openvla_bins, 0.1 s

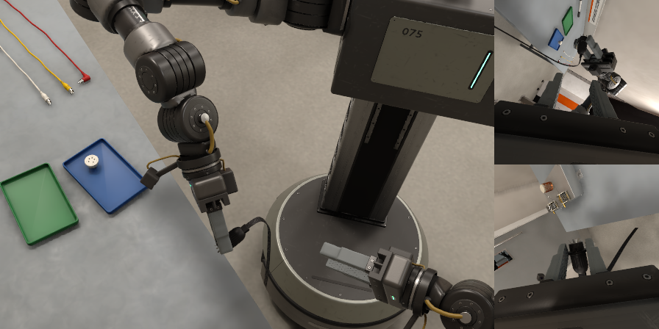R -39 126 962, 25 94 23, -20 -18 96, 29. L 131 143 909, -85 -27 45, -28 -48 -83, 45. Camera 1095, 5 -56 -82

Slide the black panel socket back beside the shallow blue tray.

122 122 131 127 141 134 0 132 128 127 128 128 128 103
